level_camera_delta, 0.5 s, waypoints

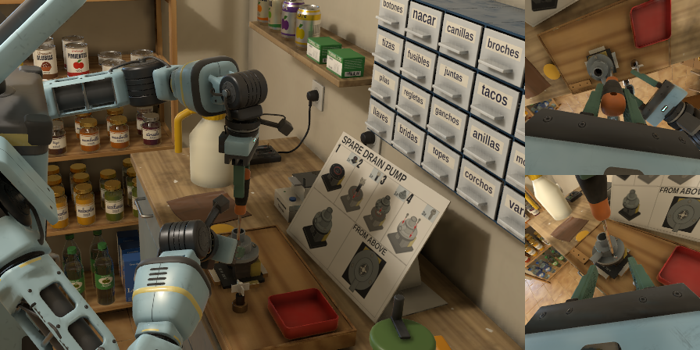R -51 717 1195, 32 53 78, 92 2 -39, 55. L -23 602 1246, 0 100 0, -18 0 -98, 33. Base. Camera 877, 1 42 91, 100 -3 0

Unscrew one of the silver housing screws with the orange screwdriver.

R497504505500496497500 L499502500500500500467 B500500500
